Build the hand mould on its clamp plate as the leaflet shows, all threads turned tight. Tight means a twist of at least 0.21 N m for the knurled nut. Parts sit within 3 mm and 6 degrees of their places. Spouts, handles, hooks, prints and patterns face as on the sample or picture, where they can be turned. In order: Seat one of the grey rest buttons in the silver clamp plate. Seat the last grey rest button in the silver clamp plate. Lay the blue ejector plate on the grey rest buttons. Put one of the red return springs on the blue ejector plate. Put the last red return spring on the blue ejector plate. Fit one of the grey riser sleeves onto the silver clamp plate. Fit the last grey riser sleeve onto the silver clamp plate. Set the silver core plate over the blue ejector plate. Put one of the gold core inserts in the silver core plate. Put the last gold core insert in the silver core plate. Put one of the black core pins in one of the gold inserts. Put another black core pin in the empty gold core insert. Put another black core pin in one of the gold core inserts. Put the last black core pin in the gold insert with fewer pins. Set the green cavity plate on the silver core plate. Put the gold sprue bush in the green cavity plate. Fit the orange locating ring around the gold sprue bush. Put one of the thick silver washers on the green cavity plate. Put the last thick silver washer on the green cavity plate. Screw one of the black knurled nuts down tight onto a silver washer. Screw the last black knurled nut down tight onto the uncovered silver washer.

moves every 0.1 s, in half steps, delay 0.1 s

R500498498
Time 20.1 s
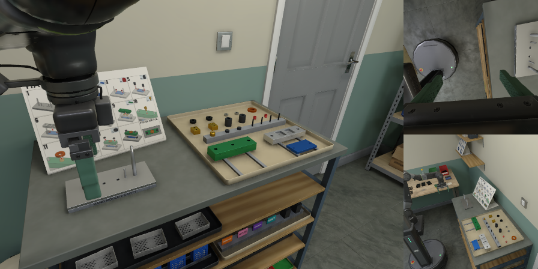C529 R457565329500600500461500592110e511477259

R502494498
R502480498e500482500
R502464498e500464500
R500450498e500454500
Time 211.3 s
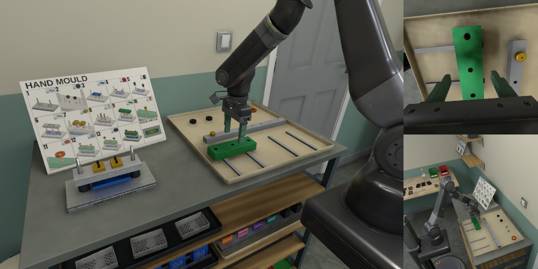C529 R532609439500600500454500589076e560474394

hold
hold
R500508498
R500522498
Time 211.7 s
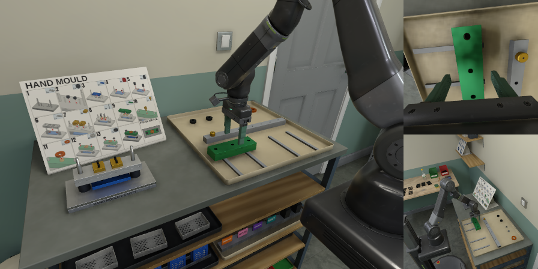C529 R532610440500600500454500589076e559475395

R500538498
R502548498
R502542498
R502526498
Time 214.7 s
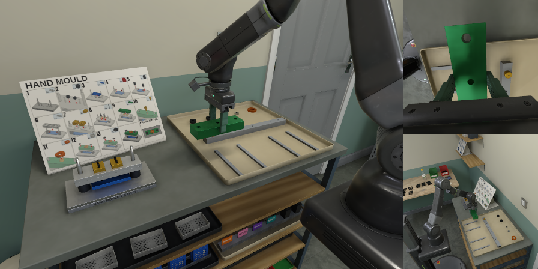C529 R513595430501600500453501588056e559470383

R402482448
R400482448
R400480448
R402480448500498502500
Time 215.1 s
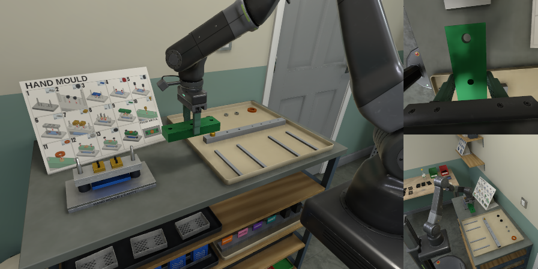C529 R492591419501600500453501588056e550474377

R402480448
R402482448
R402482448
R402480448
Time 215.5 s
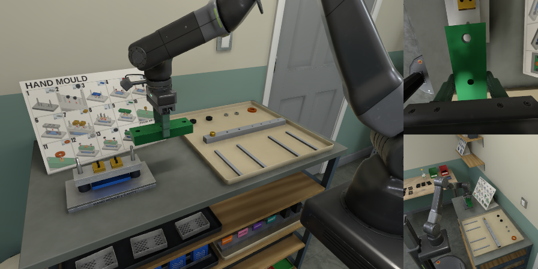C529 R470588408501600500453500588056e540480372

R402480448
R402482448
R406490450
R416500454
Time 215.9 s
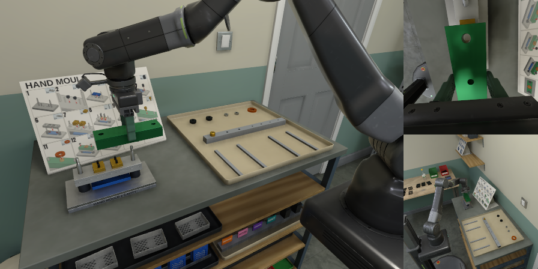C529 R449585397501600500453500588056e528490367

R446514470
R478524488
R498516498
hold
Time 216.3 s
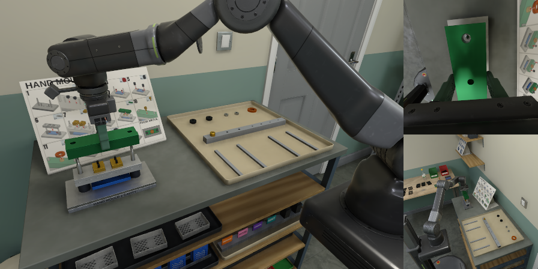C529 R436589391501600500453500588056e520500364

hold
R504502500
R504512500
R504524500
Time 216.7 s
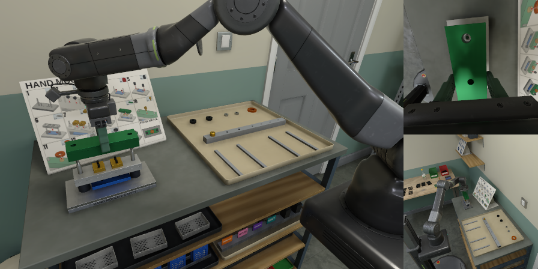C529 R436590391500600500453500588056e519501364

R504530500502500500500
R504540498
R502544498
R504536498
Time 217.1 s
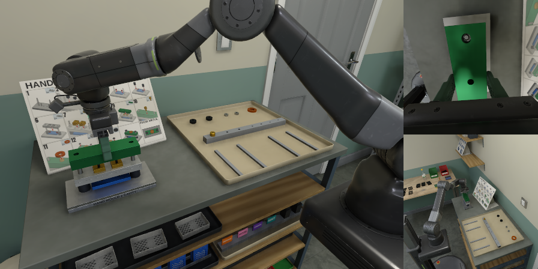C529 R436598391500600501453500588056e518504364

R504520500
R504504500
R502502500500500500510
R502500500500500500509
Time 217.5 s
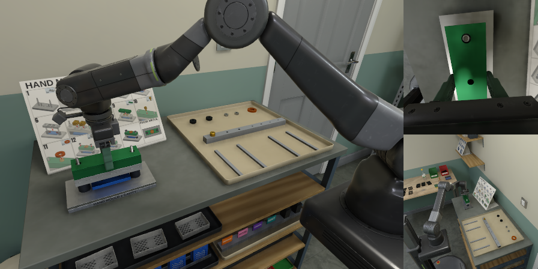C529 R436604391500600501453500588056e516506364

hold
hold
hold
R504498498
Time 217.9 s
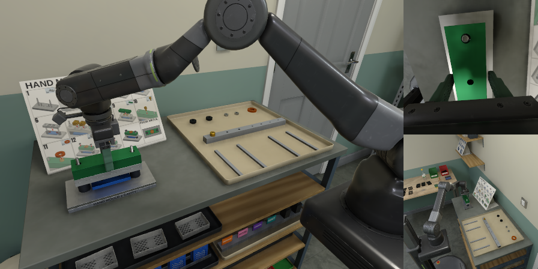C529 R436605391501600500453500588065e516507364

hold
hold
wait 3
R502484500
R502464500
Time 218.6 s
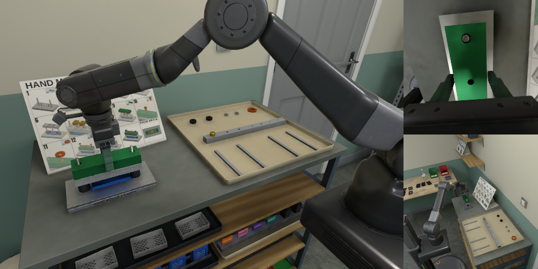C529 R436605391500600501453500588065e516506364

R504434500
R510416504500500500477
R530424524500504500500
R554450548500510500500
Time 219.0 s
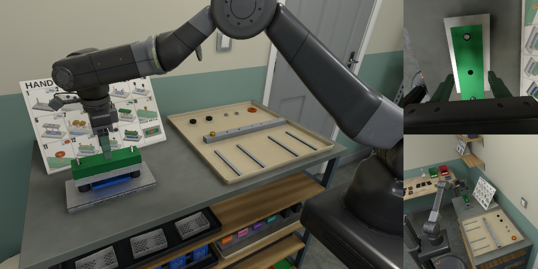C529 R436593391500600501453500588065e519501364

R572480564500514500500
R580500568500516500500
R582510570500516500500
R580510572500516500500
